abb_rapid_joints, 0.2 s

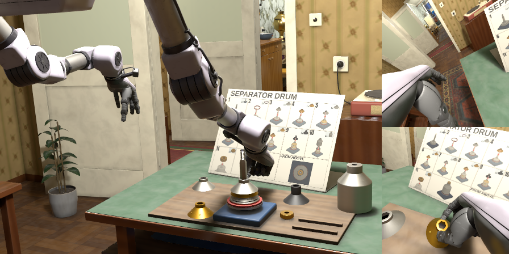R joints 14 13 50 36 -27 3, 519 -363 41, 11 36 -93, 93 -36 -3, 12, tips 15 27 125, 22 63 127, 5 44 74, -11 40 66, -27 38 59. L joints 29 -14 63 163 56 -172, 635 25 224, 0 0 -100, -100 0 0, 96, tips 15 12 123, 26 -105 124, 5 -106 125, -16 -106 122, -40 -102 103. Torso joints 672. Base. Camera -1055 -567 575, 95 22 -22, 21 -98 -6
T_ROB_R: MoveAbsJ [14.0,13.3,50.2,36.3,-27.4,3.1], vmax, fine, tool0;
T_ROB_R: g_MoveTo 12.0;
T_ROB_R: Set_thumb [14.7,26.6,124.7];
T_ROB_R: Set_index [21.9,63.4,126.7];
T_ROB_R: Set_middle [5.0,43.7,74.3];
T_ROB_R: Set_ring [-11.3,40.3,65.8];
T_ROB_R: Set_little [-27.1,37.8,58.9];
T_ROB_L: MoveAbsJ [29.2,-13.7,63.1,163.5,56.2,-172.4], vmax, fine, tool0;
T_ROB_L: g_MoveTo 96.0;
T_ROB_L: Set_thumb [15.0,12.0,123.1];
T_ROB_L: Set_index [25.9,-105.4,124.4];
T_ROB_L: Set_middle [5.0,-106.2,125.3];
T_ROB_L: Set_ring [-16.1,-106.3,121.7];
T_ROB_L: Set_little [-39.7,-102.0,103.2];
Set_torso [672.2];
Set_base [0.0,0.0,0.0];

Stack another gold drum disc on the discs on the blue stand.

T_ROB_R: MoveAbsJ [13.8,13.0,50.2,34.8,-26.8,4.9], vmax, fine, tool0;
T_ROB_R: g_MoveTo 0.0;
T_ROB_R: Set_thumb [15.2,33.0,122.7];
T_ROB_R: Set_index [21.0,55.1,123.9];
T_ROB_R: Set_middle [5.0,43.7,73.4];
T_ROB_R: Set_ring [-11.5,40.2,65.3];
T_ROB_R: Set_little [-27.5,38.2,58.3];
Set_base [-0.1,0.0,0.0];
